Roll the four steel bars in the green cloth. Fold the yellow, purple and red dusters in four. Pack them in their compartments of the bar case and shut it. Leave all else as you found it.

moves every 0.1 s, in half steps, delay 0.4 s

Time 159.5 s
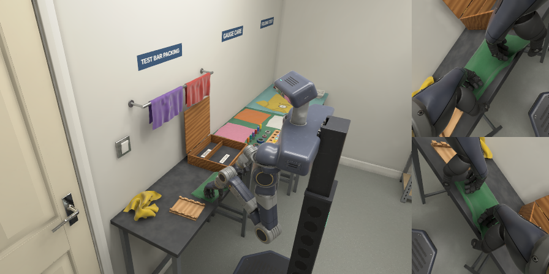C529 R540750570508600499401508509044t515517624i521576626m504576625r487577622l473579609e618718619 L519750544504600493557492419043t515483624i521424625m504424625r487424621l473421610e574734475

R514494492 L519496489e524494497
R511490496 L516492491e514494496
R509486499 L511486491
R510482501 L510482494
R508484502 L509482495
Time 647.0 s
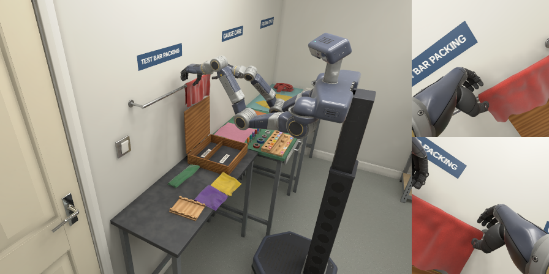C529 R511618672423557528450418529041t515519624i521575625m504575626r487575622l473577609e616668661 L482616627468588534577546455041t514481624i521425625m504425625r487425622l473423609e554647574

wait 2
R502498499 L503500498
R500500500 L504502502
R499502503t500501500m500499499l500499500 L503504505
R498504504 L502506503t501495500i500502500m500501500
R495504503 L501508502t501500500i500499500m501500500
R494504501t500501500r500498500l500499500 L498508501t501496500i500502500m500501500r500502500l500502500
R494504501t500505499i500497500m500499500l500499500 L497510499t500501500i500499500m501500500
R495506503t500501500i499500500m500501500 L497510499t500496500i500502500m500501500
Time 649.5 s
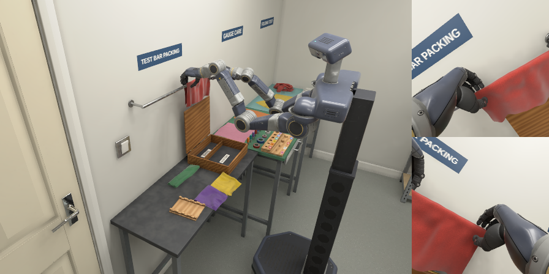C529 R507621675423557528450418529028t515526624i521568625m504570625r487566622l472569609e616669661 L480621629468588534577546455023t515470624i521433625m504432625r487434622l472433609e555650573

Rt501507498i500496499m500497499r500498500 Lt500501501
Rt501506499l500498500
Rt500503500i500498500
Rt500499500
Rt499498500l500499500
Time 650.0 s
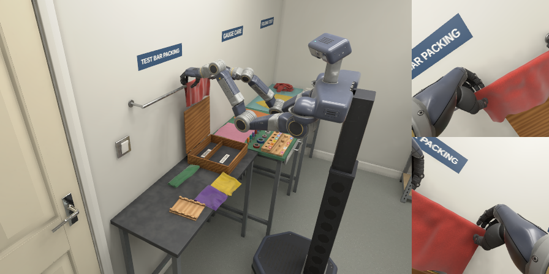C529 R507621675423557528450418529024t515529624i521568626m504569625r487565622l472566609e616669661 L480621629468588534577546455025t515473624i521433626m504433625r487432621l472431609e555650573

Rt500498501m500500501l500499500
Rt500498501i500501500l500499500 Li500501499
Rt500498501
Rm500499500l500499500
hold
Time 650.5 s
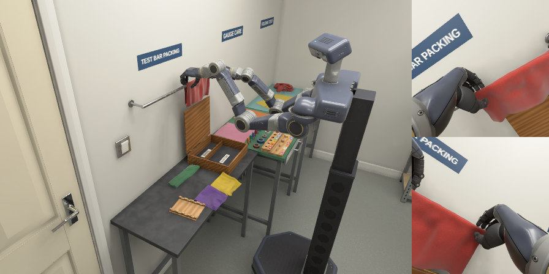C529 R507621675423557528450418529016t516534623i521565625m504566624r487564622l472564609e616669661 L480621629468588534577546455026t515473625i521433626m504433625r487432621l472431609e555650573

Rt500501500i500498500 Lt500494500i500504500m500505500r500504500l500505500
R502500499500502500500t500506498i500496499m500498499
R501500497t500507498r500498499 L502500499t500494500m500505500r500504500l500505500
Ri500496499m500497499 Lt500494500i500505500m500507500r500504500l500506500
Lt500495500i500505500m500507499r500504500l500506500
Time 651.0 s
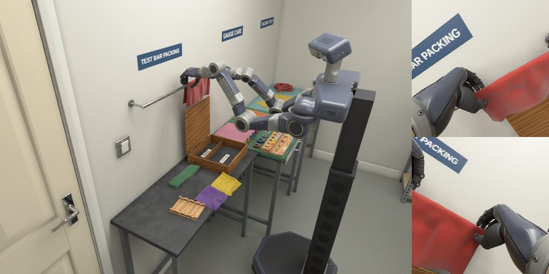C529 R507621675423557528450418529019t515531624i521565625m504566625r487564622l472563609e616669661 L480621629468588534577546455025t515474625i521433625m504433625r487432621l472431609e555650573

Rm500498500r500499500 Lt500494500i500506500m500503499r500505500l500506500
Rt500501500i500498500 Lt500493499i500508499r501500500l500506500
Li500504499l500506500
Rl500499500 Lt500491497i499508498m500507498r501502499l500501500
Rt500502500i500497499 Lt500488496i499509497r500502499
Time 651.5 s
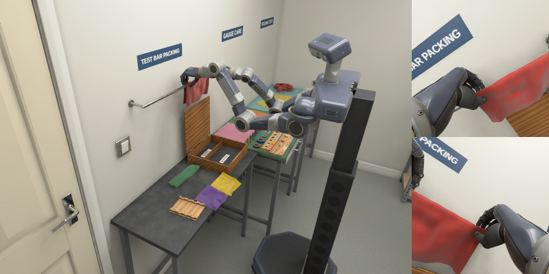C529 R507621675423557529451418529013t515536623i521564625m504565625r487563621l472563609e616669660 L480620629467588535577546456015t515466625i521436626m504435627r487437622l472441609e555650573

Rm500497499
Rl500499500 Li499510497
Lt501488496m500508497
Lr500501500
hold
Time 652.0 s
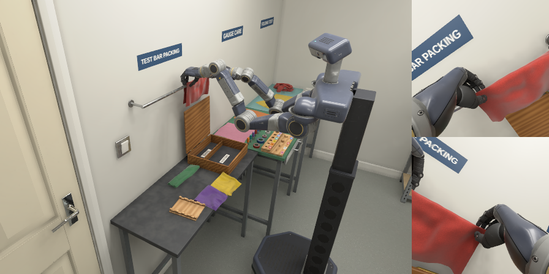C529 R507621675423557529451418529013t515536623i521564625m504565625r487563622l472562609e616669660 L480620629467588535577546455014t515465625i521436627m504435627r488437622l472445610e555650573

hold
hold
hold
hold
hold
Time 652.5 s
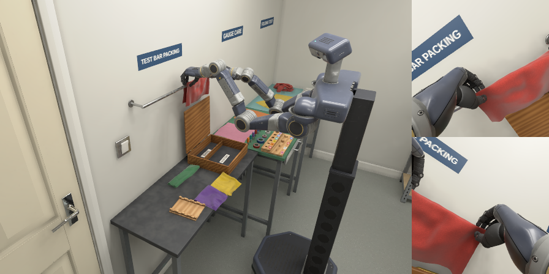C529 R507621674423557529451418529012t515537623i521563625m504565625r487563622l472561609e616669660 L480620629467588535577546456013t515464625i521436626m503435627r487437622l472444610e555650573

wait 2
L502504496t501487496i500510497
Lt501486496i500511497r500502499
L502502496
hold
L502502496t501489497i499509498r500501500
Lt500491497m501507498
R502502499 L502506499
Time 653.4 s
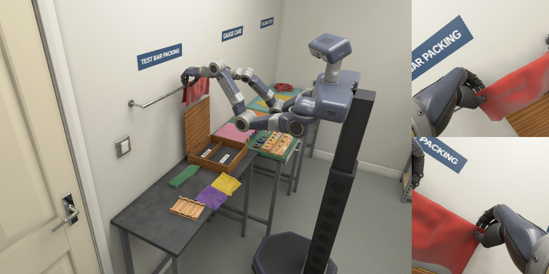C529 R507621674423557529451418529012t515537623i521563625m504565625r487563622l472561609e616669660 L480620629467588535577546455013t515464625i521436626m503435627r487437621l472444610e555650573

Rt500502499i500497499 Lt500494498
R502500499t500503499i500496499m500497499 L500508500
Rt500504499r500499500
R502500499i500496499m500497499
R502500499r500499500 L502506499
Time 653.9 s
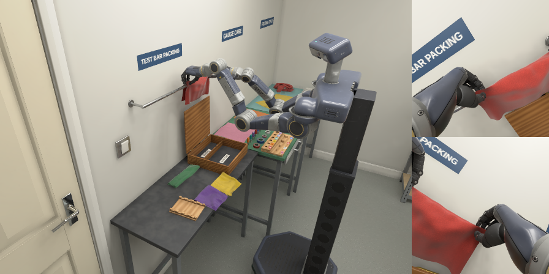C529 R508621674423556529451418529011t515538623i521563625m504565625r487563622l472561609e616669660 L481619628467588535577546456003t515458623i521441626m504438626r487439621l472444610e555649573

R502500499t500503499m500497500r500499500l500499500
R503500498 L502504499
Rr500499500
R502500499i500498500m500497499 L502504499t500495498
R503500498r500499500 L503502498t501494498i500504498
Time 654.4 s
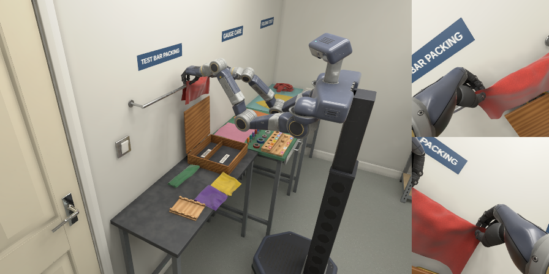C529 R508620674423557529451418529006t516540622i521560624m504563625r487562622l472561609e616669660 L481618628467588535577546456002t515457623i521442625m504438626r487439621l472444610e555649573

R503498498t500501500r500499500l500499500 Lt501493497i500505498m500505498
Ri500498500 L503502498r500501500
R502498496r500499500 L502500496
R504498495t500501500m500497500
Ri500498499r500499500l501499500 L503500498
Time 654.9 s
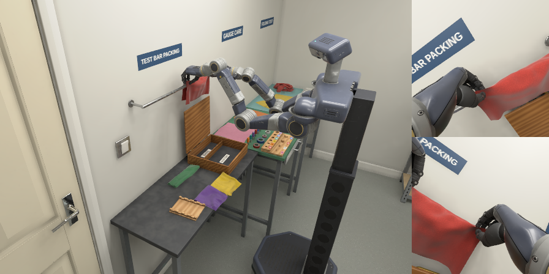C529 R508620674423557529451418529003t516543621i521558624m504562625r487560622l472560609e616669660 L481618628467588535577546455001t516457623i521442625m504439626r487439621l472444610e554649574

R503498498t500502499 L503500498r500501500
R503498498i500498500m500497499r500499500l500499500 L503500498
R505498497l500499500 L502498496
Rr500499500 L504498495
R502496496
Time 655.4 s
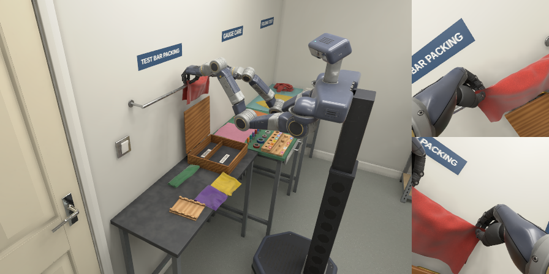C529 R509620674423557529451418529001t516543622i521557624m504561625r487559622l472559609e616669660 L481618628468588535577546455000t516456622i521442625m504440625r487440621l472444610e554648574

R502496496t501503500i499498499r500499500 L503498498
R504496495 L503496498
Ri500497499r500499500
R505496497m501498499l500499500
R507494496t501503499i500496499r500499500
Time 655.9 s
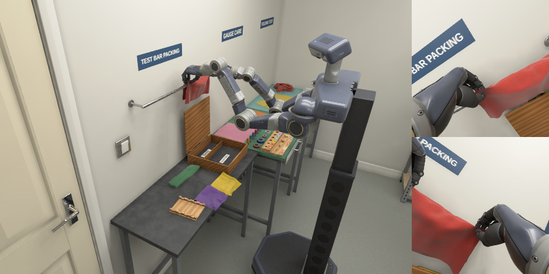C529 R509620673423557529451418529000t515543621i521557625m504559625r487558621l473557609e616669660 L482618628468588534577546455000t516456622i521442625m504441625r487440621l472444610e554648574

R507494496 L502496496
R507496496m500498500r500499500
L502496496
Rt500504499r500499500l500499500
R501498497i500496499
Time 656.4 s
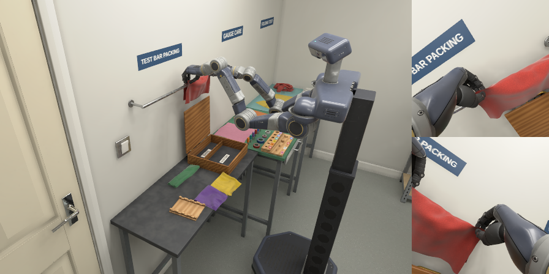C529 R510619673423557529451418529000t516543622i521557625m504558624r487557621l472557609e616668661 L482617628468588534577545455000t516456622i521442625m504442625r487440621l472444610e554648574

Rm500498499r500499500
Rt500505498i500495498l500499500
Rr500499500
hold
Rr500499500
hold
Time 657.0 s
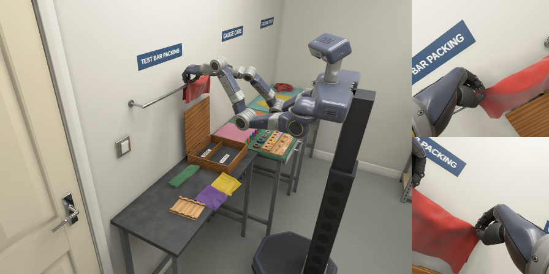C529 R510619673423557529451418529000t516543623i521557625m504558625r487555621l472556609e616668661 L482617628468588534577545455000t516456622i521442625m504442625r487440621l472444610e554648574

Rr500499500
hold
Rr500499500
hold
Rr500499500
hold
Rr500499500
hold
Ri499496499
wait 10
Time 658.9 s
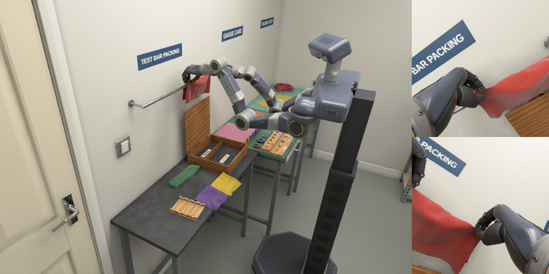C529 R510619673423557529451418529000t515544622i521557625m504557624r487552622l472555609e616668661 L482617628468588534577546455000t516456622i521442625m504442625r487440621l472444610e554648574

hold
hold
hold
hold
hold
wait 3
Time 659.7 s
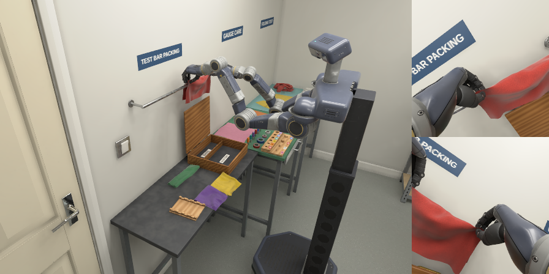C529 R510619673423557529451418529000t514544622i521557625m504557624r487552622l472555609e616668661 L482617628468588534577546455000t516456622i521442625m504442625r487440621l472444610e554648574

hold
hold
hold
hold
hold
hold
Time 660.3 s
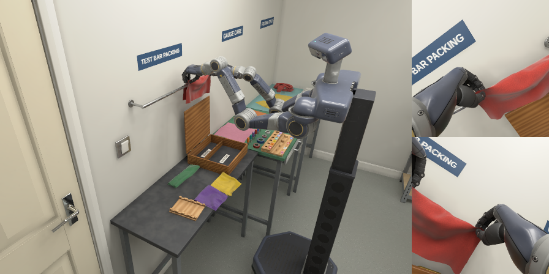C529 R510619673423557529451418529000t514544622i521557625m504557624r487552622l472555609e616668661 L482617628468588534577546455000t516456622i521442625m504442625r487440621l472444610e554648574

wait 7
Rt502509497i500493498m500497499 Lt501489496i500508497m500503499r500501500
Rt503513495i500491497m500496499 L503498498t501486495i499509497m500504499r500502500l500501499
R505496497 L507496496t501486494
R507492496499500498500r501498499 L509494495501500502500t501486494i499510497r500502499
R510490494t502513494i498491496m500496498l500499500 L512494493502500503500i500511496
R511488491499500498500 L516492491503500505500
R511486491e499486510 L516490488503500505500
R513484490500498496500e500484512 L518490487503502505500t501486494
R516486491e497488506 L519490489503502505500
R514484492499500498500e496490505 L517490490506500506500
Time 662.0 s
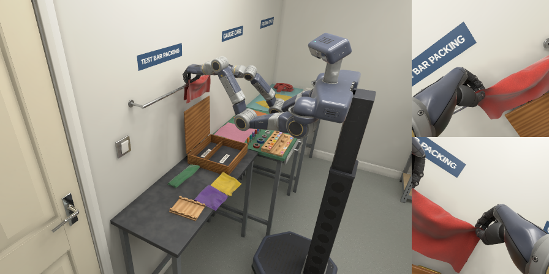C529 R511617672423557529450419529000t515545622i522556625m504556625r488550621l472555609e616668661 L483616627467588535576547456000t516454622i521442625m504443625r487443620l473445609e555649574

R512486493499500498500 L516488491
R512488493498500497500 L515490489503500505500
R510488494 L513492490
R508492493 L510494494502500503500
R504496495
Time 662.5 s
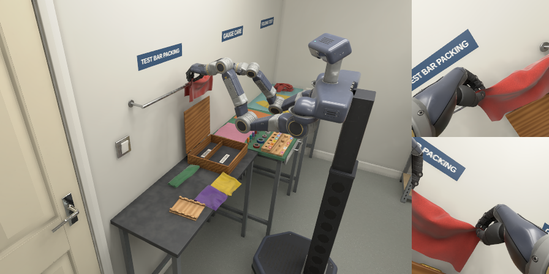C529 R514614670425560528448420530000t514545622i520556625m504556624r488550621l472554609e615665663 L487614625462584538574552457000t516454622i521442625m504443625r487443620l473445609e556652574

R503498498
hold
hold
hold
hold
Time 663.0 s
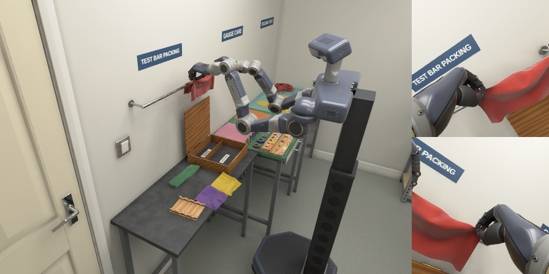C529 R516612669426561527447421530000t514545622i520556625m504556624r488550621l472554609e615663664 L490612624460582540572556458000t516454622i521442625m504443625r487443620l473445609e557654574

hold
hold
hold
hold
R504498495500498500500 L508500493501498502500
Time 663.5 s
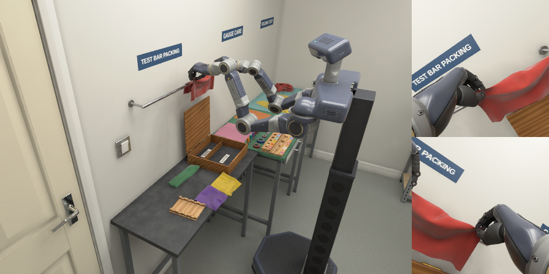C529 R516612670426561527447421530000t514545622i520556625m504556624r488550621l472554609e615663664 L490612624460582540572556458000t516454622i521442625m504443625r487443620l473445609e557654574

R509498492500496500500 L516500488502496503500
R516498491500494500500 L524500486504494507500
R519498489500492500500 L528500484502494508500
R520498486501490502500 L530498480503492510500
R520498486499490503500 L533500478505490509500
